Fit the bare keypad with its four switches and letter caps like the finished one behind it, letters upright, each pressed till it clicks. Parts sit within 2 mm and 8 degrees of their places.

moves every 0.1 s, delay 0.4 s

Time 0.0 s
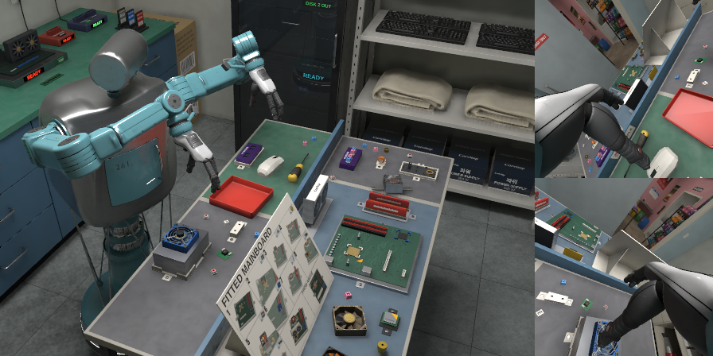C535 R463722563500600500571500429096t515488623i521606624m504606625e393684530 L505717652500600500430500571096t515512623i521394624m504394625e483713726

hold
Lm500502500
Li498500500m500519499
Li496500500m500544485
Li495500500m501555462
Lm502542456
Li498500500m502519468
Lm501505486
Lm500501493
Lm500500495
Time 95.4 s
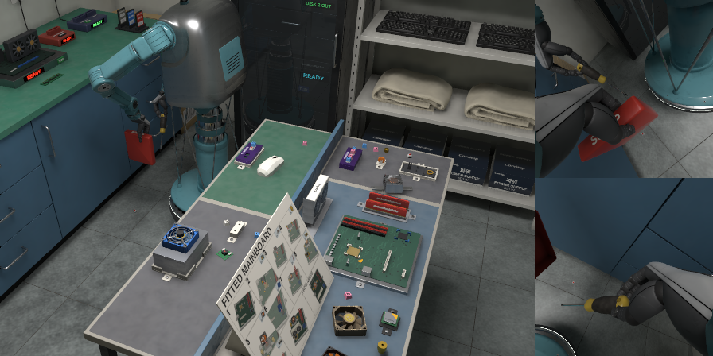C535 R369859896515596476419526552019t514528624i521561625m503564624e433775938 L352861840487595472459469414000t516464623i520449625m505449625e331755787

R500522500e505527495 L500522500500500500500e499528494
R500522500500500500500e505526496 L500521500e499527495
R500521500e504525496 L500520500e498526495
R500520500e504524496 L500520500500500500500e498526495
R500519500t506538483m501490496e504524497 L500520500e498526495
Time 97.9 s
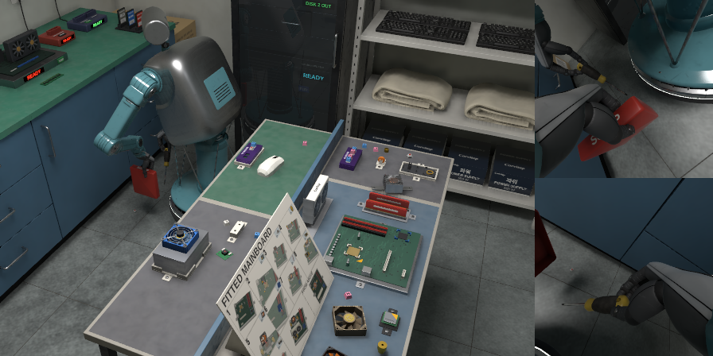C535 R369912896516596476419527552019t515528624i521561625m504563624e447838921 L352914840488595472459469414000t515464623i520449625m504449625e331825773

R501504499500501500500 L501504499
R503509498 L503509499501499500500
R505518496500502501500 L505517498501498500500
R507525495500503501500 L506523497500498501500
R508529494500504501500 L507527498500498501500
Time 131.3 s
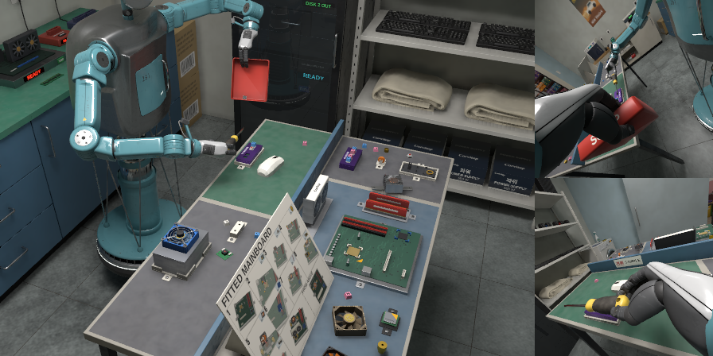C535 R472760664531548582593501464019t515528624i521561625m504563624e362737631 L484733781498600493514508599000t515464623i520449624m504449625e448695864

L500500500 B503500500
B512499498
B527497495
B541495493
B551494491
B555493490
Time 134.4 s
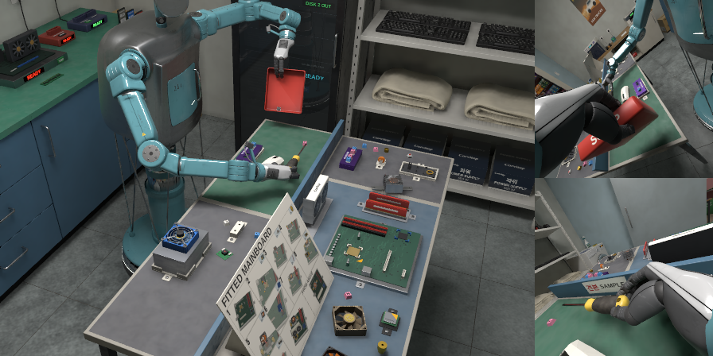C535 R528773649537544582591501459019t515528624i521561625m503563624e416746628 L519733757498600493519507598000t515464623i521449625m504449625e488695842

R501503500
R500501500
hold
hold
Rt502521494i500486495m501495498 L501502499500501500500
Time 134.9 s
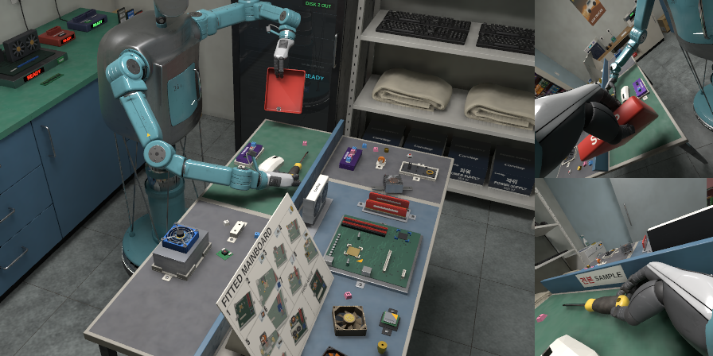C535 R529781649537544582591501458019t515528624i521561625m503563624e419749633 L519732757498600493519507598000t515464623i521449625m504449625e488695842

Rt499500500i500499500m500499500 L503505498501503500500
R500501500t500499500i500501500m500501500 L504510494503504500500
Rt500499500i499502500m499502500 L504513490505505499500
Rt500499500i500502500m500503500 L505516486508505497500
Rt500498500i500503500m500503500 L504519482510506496500
Rt500493499i500509500m500508500 L503519480512507496500
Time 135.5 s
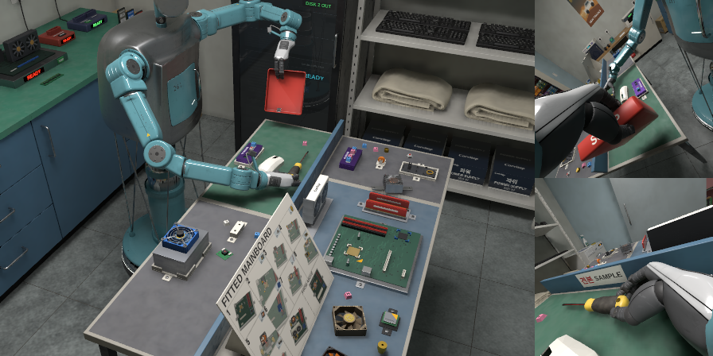C535 R529781649537544582591501458021t515526625i521561625m504564625e419749633 L520734757498600494522506597000t515464623i521449625m504449625e489696841

R500499500t500492499i500511500m500509500 L501518478513507496500
R498494498500501499500t500494499 L499514477514506494500
R496488495t500498500 L496511477514505494500
R491478491m501501500 L494507477514504494500
R486470487 L493504478515502493500e514489462
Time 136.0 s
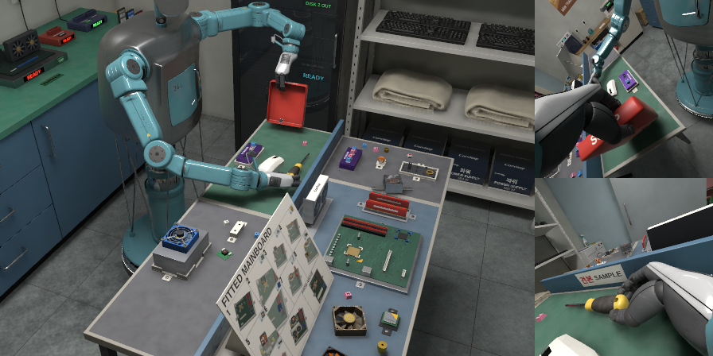C535 R529781649537544582591501458033t515522624i521568625m503570625e419749633 L522744749503599512532488594000t515464623i521449625m504449625e498697829

R479470482e476487475 L491502478515501493500e512487461
R473474479 L490501478515501493500
R469478478 L490502479515500493500
R468481479 L490503479514500493500
R472484482 L491504479514500494500
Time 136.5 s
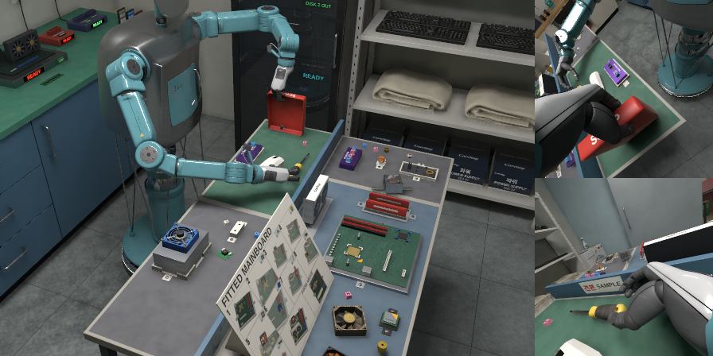C535 R525771645538544581590500457042t515518624i521575625m504575625e414747627 L520748738515591538536459584000t515464623i521449625m504448625e508695810

R478487486500499500500 L491505480514500494500
R485492490 L492506482513500494500
R491495493 L492506483512500494500
R495497497 L492507484512500494500
R498499498 L493508484512501495500
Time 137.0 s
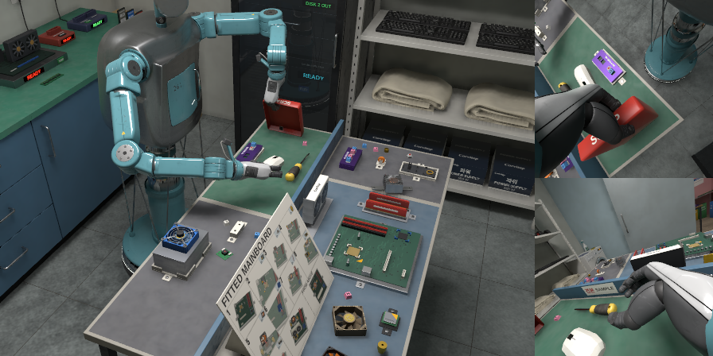C535 R509760634538544581590500457042t515518624i521575625m504575625e398741617 L516749727525575561530434569000t515464623i521449625m504448625e511691786

L494509485511501495500
L494509487511500495500
L495508489510500496500
L495508490508500496500
L496507492507500496500
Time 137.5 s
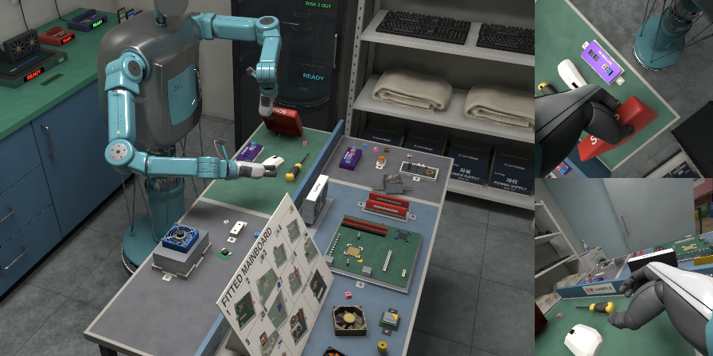C535 R506758631538544581591500458042t515518624i521575625m504575625e394739615 L512752719532556576522417551000t515464623i521449625m504448625e508691765

L497505494506500497500
L498503496
L499502498502501499500e498509497
Le499507499
L500500500500500500500
